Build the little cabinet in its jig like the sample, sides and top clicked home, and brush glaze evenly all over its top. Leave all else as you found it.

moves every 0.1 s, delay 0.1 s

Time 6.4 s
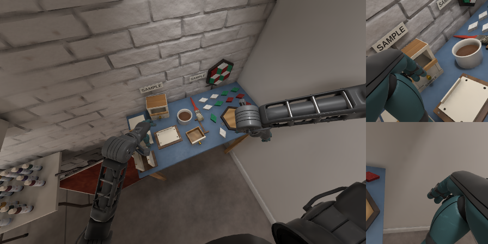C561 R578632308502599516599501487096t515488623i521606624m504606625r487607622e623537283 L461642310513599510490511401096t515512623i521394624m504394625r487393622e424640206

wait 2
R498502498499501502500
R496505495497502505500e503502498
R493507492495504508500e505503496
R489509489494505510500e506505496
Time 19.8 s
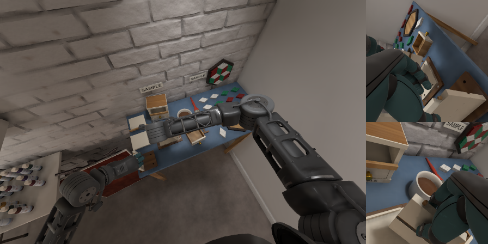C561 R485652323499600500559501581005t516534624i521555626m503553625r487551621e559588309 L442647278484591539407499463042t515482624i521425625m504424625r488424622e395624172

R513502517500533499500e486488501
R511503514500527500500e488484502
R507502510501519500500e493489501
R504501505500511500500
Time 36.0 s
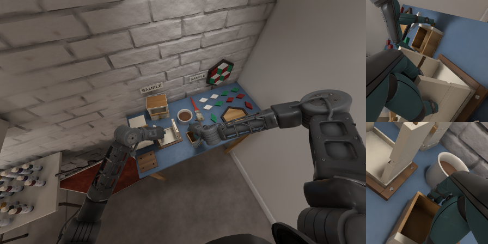C561 R516674322502600495454506589093t515493624i521600626m504602625r488603622e605576303 L465661317489592537402495483005t518465624i521443626m505446624r488449621e415632217

Rt500501500i500505498m500494500r500496500 L499500500t500503500i500496500m500496500r500496500
Rm500494500 L499494500t499508499i500489499m500488500r500482500
Rm500494500r500496500 L500485499t498522500i500478499m500479501r500473500
Rm500495500r500496500 L501472499t498530500i500469499m500468501r500469500
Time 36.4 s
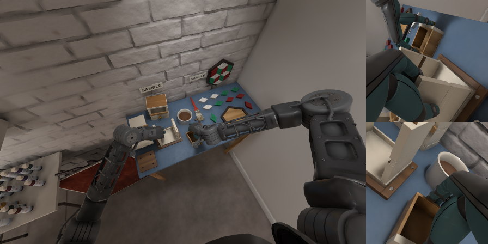C561 R516673321502600495454506589087t515495624i521599626m504595625r488599622e605576303 L464659317489592537402495483019t517471624i521436625m505438624r487439622e414631217

Rt500503501m500500501r500496500 L500462499t498535500i500466500m500465501r500465500
R500497500t500522501i500494501m500495500e498496501 L496460500499496499500t499526499m499472501r500476500
R500494498t501541499i500483503m500490500 L491466502498491498500t499516498m499482499r500484499
R500489492500502500500t503553492i500475502m500483498r500493500 L484480508496484497500i500495499r500491499
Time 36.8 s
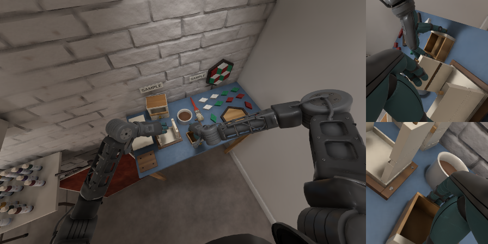C561 R516673321502600495454506589083t515498625i520598627m504595626r488595622e605575303 L463643317488593536402496479095t515509624i521398625m504399626r488401622e412627221

R500486483500503499500m500482498r500492500 L478493513494477495500
R499487471501505499500i499476502 L473500516494472494500
R495489463501507500500r500492500e492505503 L471503517494470494500i500498499
R485493462501507500500t502551492r500492500e477507510 L470505516493470495500
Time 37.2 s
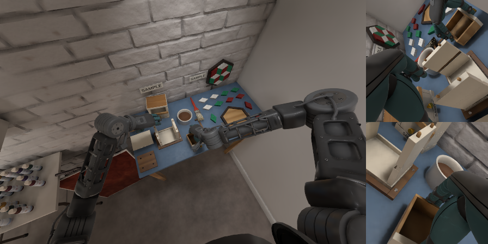C561 R516668312502600495460505591080t516500625i520596627m504594625r488594622e604576303 L453640323485596523416500445096t515513623i521396625m504394625r487394622e412627222

R474497466501506499500e463511515 L469505517493470495500
R464500470500505499500e451516515 L469504518494470494500
R458501474500504500500t501551492r501494500e447518512 L470506517495470494500
R456502480500503500500e446514509 L474511517495470494500
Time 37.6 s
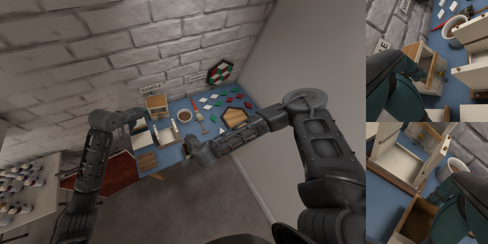C561 R504666298503600496468504595080t516499625i520595627m503593625r487593621e585582309 L440643329487599506449498414096t515513623i521398625m504394625r487394622e415626226

R457502486500502500500 L478516518497470493500
R462501495500501500500 L483522519499469492500
R471501503 L487527518500469492500e509503503
R481501511 L489529518500470492500e502498504
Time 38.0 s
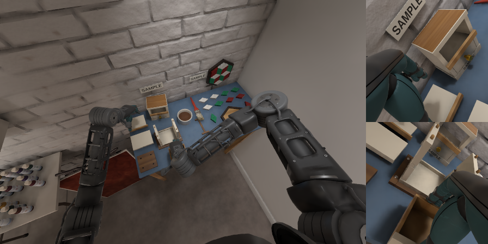C561 R488667293503600496471504595080t516499625i520595627m503593625r488593621e570586310 L431649336496600498487497401096t515513623i521398625m504394625r487394622e419627228

R488501515t500551492i500478502m501483498r500494501 L489529519501472492500e501496506
R493500513 L490530518501476493500e501494508
R497500508 L492530516501482495500e503494509
Rr501492500 L493523512501489497500
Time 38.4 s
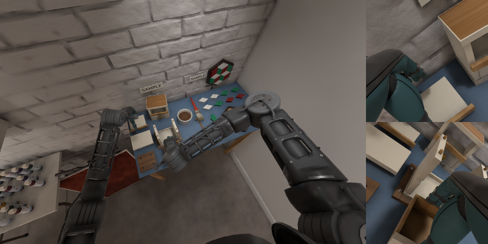C561 R482667298503600496471504595080t515499625i520595627m504593625r488594622e566585310 L427662344508600499528497404096t515513623i521398625m504394625r487394622e420625231

L496516507
R500500500 L499508503
L500502501
R500500500500501500500
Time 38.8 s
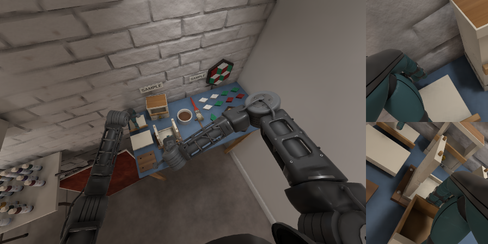C561 R481667299503600496470504595080t515499625i521595627m504593625r488594622e566585310 L425669348511599501537496407096t515513623i521398625m504394625r487394622e422624233

hold
hold
hold
R500500502501499503500
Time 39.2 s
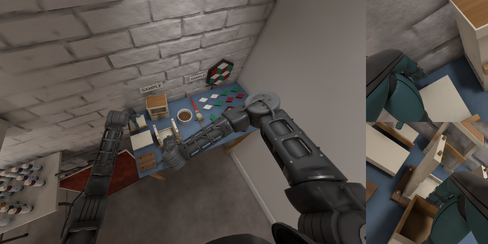C561 R481667299503600496471504596080t515499625i521595627m504593625r488594622e566586310 L425669348511599501537497407096t515513623i521398625m504394625r487394622e422624234

R500500503501499506500
R501500504501499507500
R501501504501499507500
R500501504
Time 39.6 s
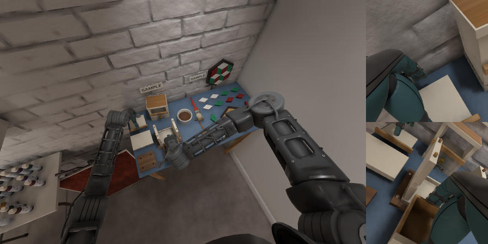C561 R481668301493600498469500595080t515499625i521595627m504593625r488594622e571586310 L425669348511599501537497407096t515513623i521398625m504394625r487394622e422624233

R499500504500500502500
R497499504
R497500503500499500500
R499500503500496499500e499495501
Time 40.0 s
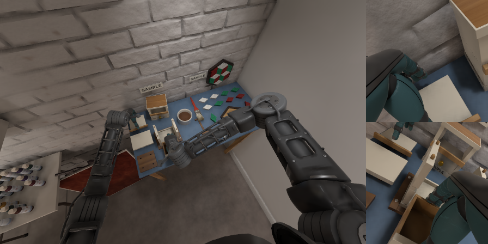C561 R480668302491600498469499595080t515499625i521595627m504593625r488594622e572587310 L425669348511599501537497407096t515513623i521398625m504394625r487394622e422624233

R500500505501494500500e503491502
R501499505500495500500e505494501
R501499504500497500500
R500500502500498500500t500550492i499479502m501483498r500491501
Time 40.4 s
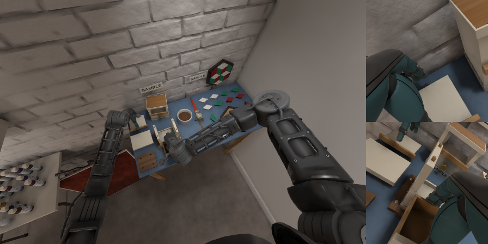C561 R480668304492600498462499593080t515499625i521595627m504593625r488594622e573584310 L425669348511599501537497407096t515513623i521398625m504394625r487394622e422624233

R500500501
hold
hold
R499500504 L500507500
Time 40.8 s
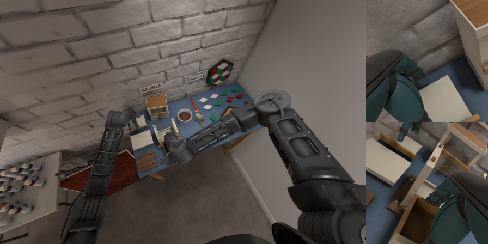C561 R480668304491600498461499592080t514499625i520595627m504593625r488594622e573584310 L425669348511599501537497407096t515513623i521398625m504394625r487394622e422624233

R497500509r500492500 L500514501
R494500515 L500518501
R492500520501500500500 L499518501
R491500522e494496501 L499514500
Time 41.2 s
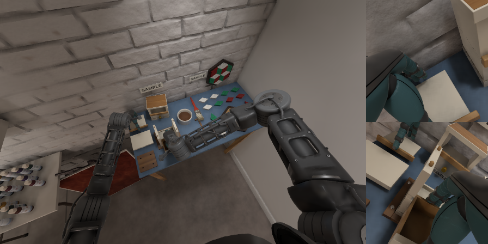C561 R478668309491600498461499592080t514499625i520595627m504593625r487593622e573584310 L425675348511599501537496407096t515513623i521398625m504394625r487394622e423625234

R491501521e493496501 L500508500
R493501517 L501504500i500495498
R496501511 Lt500499500
R498500506 Li501494498
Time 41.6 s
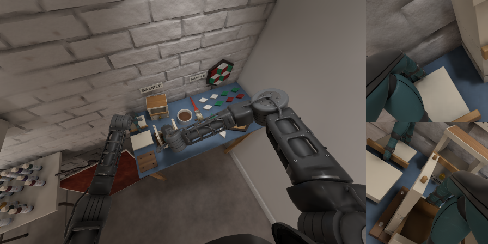C561 R475668317492600498462498592080t514499625i520595627m504593625r487594622e570583311 L425679348511599501537497407096t515513623i521397625m504394625r487394622e424625234

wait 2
Li499500500
Li500502501
Rt502551492i500480502
hold
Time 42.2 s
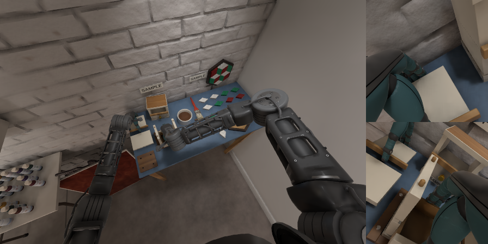C561 R474668318491600498462498592080t514499625i520595627m504593625r487593622e570583311 L425679348511599501537497407096t515512623i521394624m504394625r487394622e424625234

Rt502546495i500482502m501485499 Lt500496501i500502501m500503500r500502500
Rt500521501i500492502m500493500r500497500 Lt500491502i500509502m500506501r500507500
Rt500499500i500501500m500501500r500501500 Lt500486503i499505502m500503501r500506500
Rt500498500i500502500m500503500r500503500 Lt501476503i499509502m500505501
Rt500499500r500503500 Lt501464502i499514503m500507500r500504501
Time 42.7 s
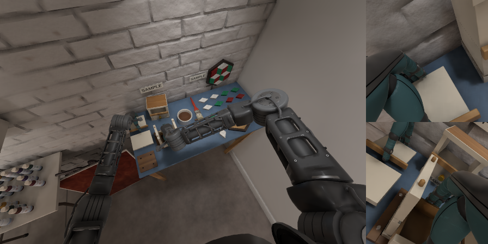C561 R474668318491600498462498592084t514496624i521595627m504594626r487594622e570583311 L425678348511599501537497407096t515509624i521398625m504398626r487399621e424625234

Lr500505501
Li500516503m500508500
hold
hold
R500497500 Lt500467501
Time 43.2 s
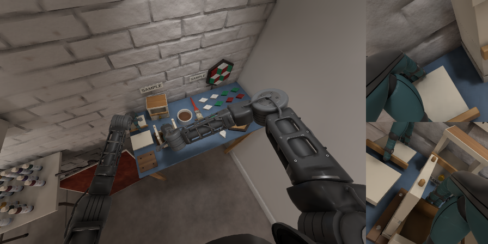C561 R474668318492600498462498592086t514495624i521596627m504596626r487596622e570583311 L425678348511599501537497407094t516506624i521398625m504398626r487398622e424625234

R500492499
R502485497 L500499500
R503479492t500499500i500502499m500503500r500503500 L500496499
R508480481t500498500i500504499m500505500r500505500e508487502 L502489494
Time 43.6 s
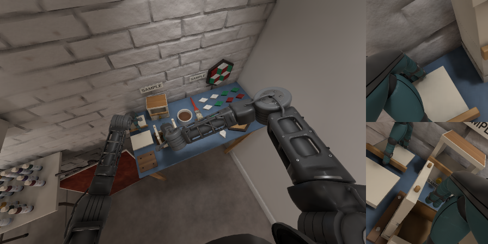C561 R475662316491600498461498592085t514496624i521595627m504597626r487597622e572581311 L425678348511599501537497407093t516506624i521398625m504398626r487398622e423625233

R513485468i500504499r500504500 L505482486
R516490459t501498500 L510480474t501468500
R518493455i500503499e505502499 L515480463t500514499i500490498m500507500r500504500
R522496462501500500500e508502499 L519484456t499526499i500492497m500500499r500501499
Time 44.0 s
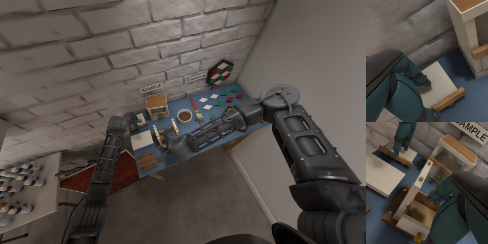C561 R482657300491600499462498592092t515493624i521599626m504601626r487601622e575579311 L429669337511599501537497407051t516477625i521416629m504406626r487404622e420630224

R524498476502500500500e513500499 L519490458i500488497
R516500489 L512496475i500492497
Li500496498
L499499501
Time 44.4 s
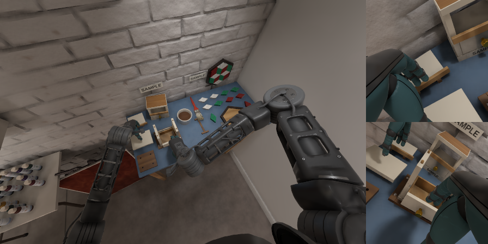C561 R488656294491600501462496592092t515493624i521597627m504601626r487601622e579579311 L434667326511599501537497407082t515502625i521404626m504405625r487404621e418634215

R499500501
hold
hold
hold
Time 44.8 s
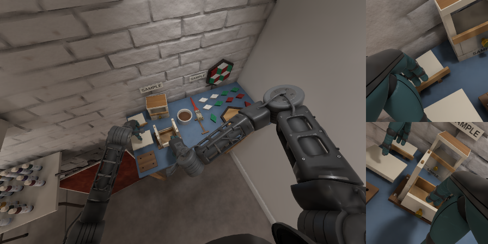C561 R488656294491600500462496592092t515493624i521598627m504601626r487601622e579579311 L434666326511599501537497407082t515502624i521405625m504405625r487404621e418634215

R505500503501500500500 L497500506500499500500t500510499i500492500m500489501r500490500
R513501507503500501500 L494501514
R524502514506500501500 L489502527500497500500i500492499r500491500
R534502519508501501500e535495493 L485503537500496500500i500496499
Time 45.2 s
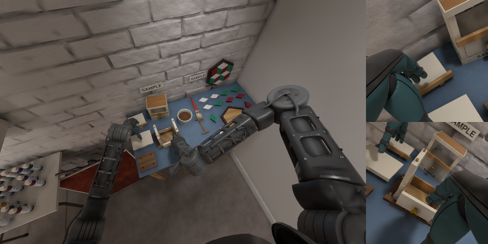C561 R492657296490599504462493592092t515493624i521597627m504601626r487601622e582579310 L432667330511599501538496408096t515511623i521397625m504395626r487395622e419633217

R540502523510501502500e542493489 L484504541500496500500e503479535
R543503524510500502500 L484505539500497500500e500474535
R543504524510500502500e554506475 L487504530e502479526
R543503523510501501500e557513467 L492503519501499500500
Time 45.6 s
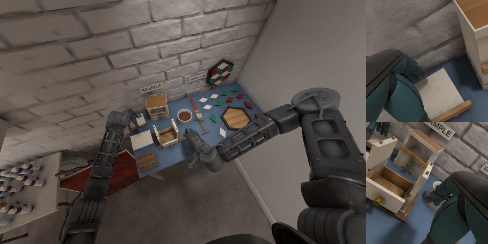C561 R509657306488598518463479590092t515493624i521597627m504601626r487601622e599577305 L425669347511599501543496410096t515512623i521395624m504394626r487393622e420625232

R542503522510501501500 L497503507
R538503520509501502500 L499501501
R527503515507501501500e528504475 L499500500
R517502509504500500500e516504483
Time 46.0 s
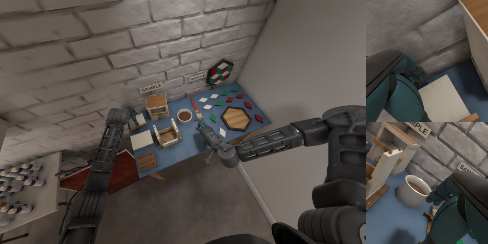C561 R527659317486593533465464587092t515493624i520597627m504601626r487601622e623580289 L424669350511599502544496410096t515512623i521395624m504394626r487393622e421621236

R507501505502500500500
hold
R500500500
hold
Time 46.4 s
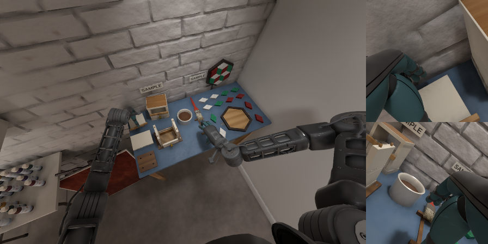C561 R529659318486593534465463586092t515493624i520597627m504601626r487601622e625580287 L424669350511599502544497410096t515512623i521395624m504394626r487393622e421621236

hold
hold
L500507501
L499515501
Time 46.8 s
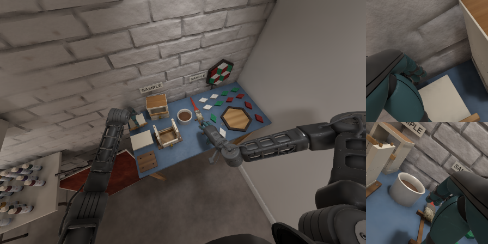C561 R529659318486593534465463586092t515493624i520597627m504601626r487601622e625580287 L424670350511599502544497410096t515512623i521395624m504394626r487393622e421621236

L499519500
L500519501
L500515501
L500508500
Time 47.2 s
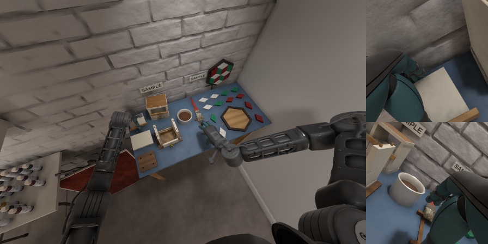C561 R529659318486593534465463586092t515493624i520597627m504601626r487601622e625580287 L424678351511599502544496410096t515512623i521395624m504394626r487393622e424622237

L500504500
hold
hold
hold
Lt500491501i500505501m500505499r500506500
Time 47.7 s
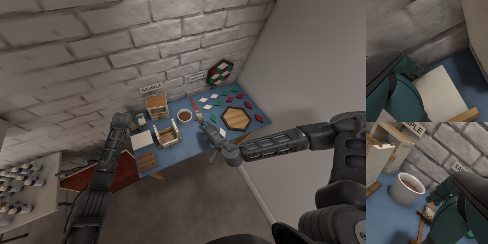C561 R529659318486593534465463586092t515493624i520597627m504601626r487601622e625580287 L424679351511599502544497410096t515512623i521395624m504394626r487393622e424622237

Lm500510499r500511500
Lt500492502i500502501m501500500r500506500
Lt501482504i500507502m500500501
Lt500469504i500513503m500503501r500502501
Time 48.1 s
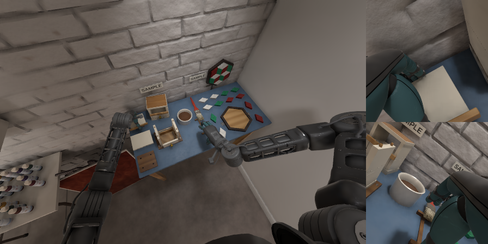C561 R529659318486593534465463586092t515493624i520597627m504601626r487601622e625580287 L424679351511599502544497410096t515509624i521397625m504397626r487399621e424622237

Lt500465503i500516504m500506501r501505501
Lt500467503i500517504
Lm500506501
Lr500506501
Lt500468502
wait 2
L500498499
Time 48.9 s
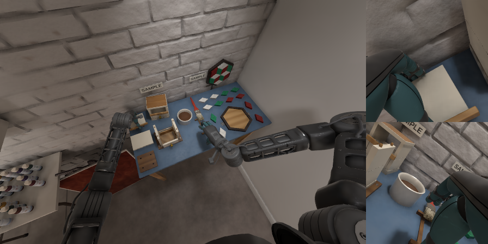C561 R529659318486593534465463586092t515493624i520597627m504601626r487601622e625580287 L424679351511599502544497410094t515507624i521396625m504398626r487398621e424622237

L500493498
L503486492
L507480483500500501500
R500500500 L513478470t499471502i499518504m501508500r501508502
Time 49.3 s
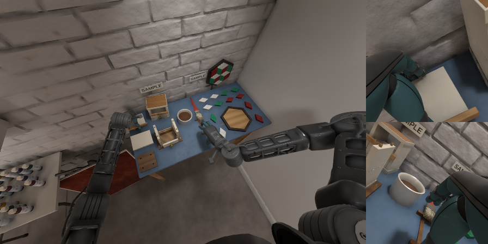C561 R529659318486593534465463586092t515493624i520597627m504601626r487601622e625580287 L425674348511599502544497410094t515506625i521397625m503397626r487397621e423623235

L517480459
L520486453499501499500
L522491451499502499500m501507500r501507501e487514462
L522494450499502500500
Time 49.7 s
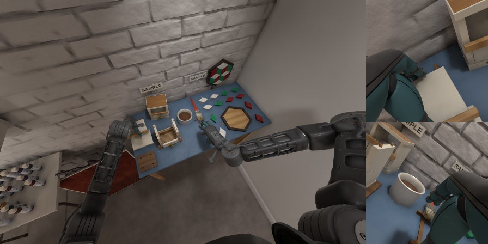C561 R529659318486593534465463586092t515493624i520597627m504601626r487601622e625580287 L432667330511599502543497410094t515506625i521397625m504397626r487397622e418631221

L522496450499502500500
L523496450499503499500
L524496449
L523496449499502500500
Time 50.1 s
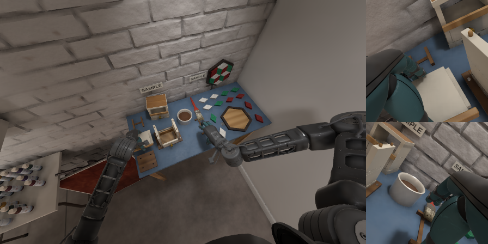C561 R529659318486593534465463586092t515493624i520597627m504601626r487601622e625580287 L443665305511599501540496408094t515506625i521397625m504397626r487397621e413637200

L524497451499502500500
L529498458499502499500e500503473
L535498466e505505483
L543498478499501500500
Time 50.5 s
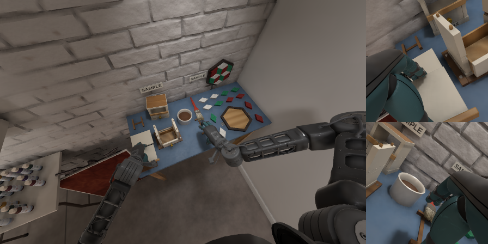C561 R529659318486593534465463586092t515493624i520597627m504601626r487601622e625580287 L456663287512599500538496408094t515506625i521397625m504397626r487397621e414639188

L550499491
L552500505
L550500515
L543500521
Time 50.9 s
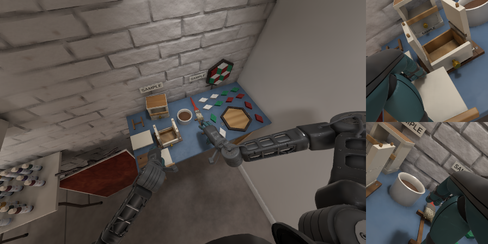C561 R529659318486593534465463586092t515493624i520597627m504601626r487601622e625580287 L478663287512599500537495407094t515506625i521397625m504397626r487397621e427644196

L534501524
L518501525500500499500
L505502524
L497502518
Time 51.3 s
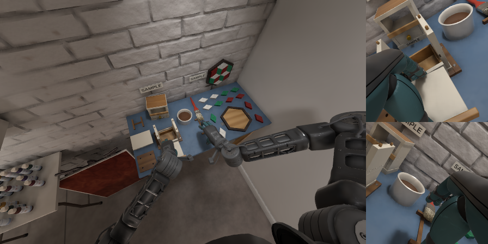C561 R529659318486593534465463586092t515493624i520597627m504601626r487601622e625580287 L487663297512599499537495407094t515506625i521397625m504397626r487397621e436644206

L497501511e497497508
L498501505t498472502r500508502
hold
hold
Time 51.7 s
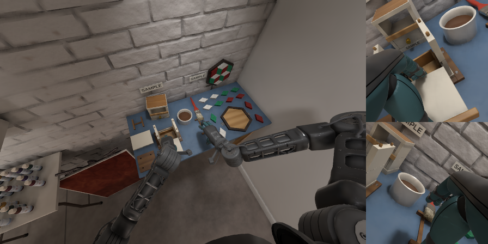C561 R529659318486593534465463586092t515493624i520597627m504601626r487601622e625580287 L486664301512599500537495407094t515506624i521397625m504397626r487397622e436643208

L500500500
Li499517503r501506501
hold
hold
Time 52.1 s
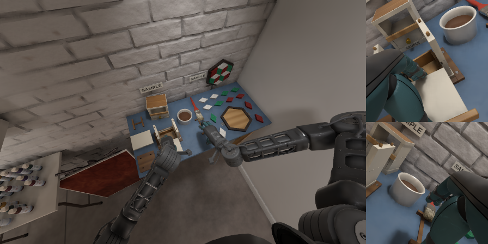C561 R529659318486593534465463586092t515493624i520597627m504601626r487601622e625580287 L486664301512599500537495407093t514506624i521398625m504397626r487397622e436643208

L500501500t501473502i499511502m501508501r501505501
L500505499t503475500i500507501m500508501r500501500
Lm499507500
Lt502479499
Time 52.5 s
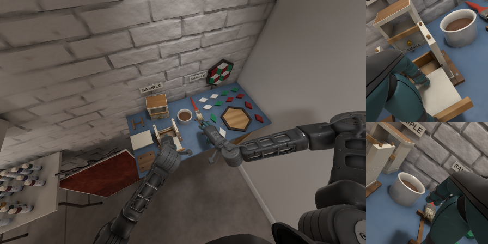C561 R529659318486593534465463586092t515493624i520597627m504601626r487601622e625580287 L487663301512599501537497407071t514493627i520413629m505400626r488403623e436643209

Li500503500r500501499
Lt501479498i500504500m500506500
hold
Ri501504499 Lt501479498r500503500
Rt500498500i502505499m501501500r500487500 Lt501478498i500504500m500506501
Rt500497499i502507498m501503500r501458489 Li500505499r500503500
